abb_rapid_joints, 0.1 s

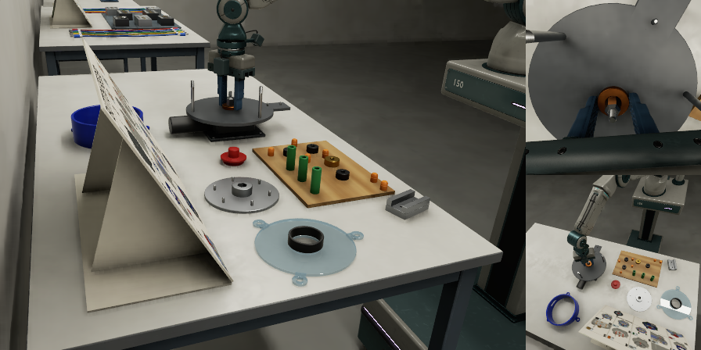R joints 24 70 8 50 -9 60 -47, 709 -240 72, 0 0 -100, -50 86 0, 39. Torso joints 611. Base. Camera 1082 887 431, -35 -84 -42, -93 36 4
MoveAbsJ [23.6,70.0,8.0,50.1,-8.8,60.3,-46.6], vmax, fine, tool0;
g_MoveTo 38.9;
Set_torso [611.4];
Set_base [0.0,0.0,0.0];

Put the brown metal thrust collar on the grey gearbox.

MoveAbsJ [23.5,70.5,8.1,49.7,-8.7,60.3,-46.6], vmax, fine, tool0;
g_MoveTo 28.9;
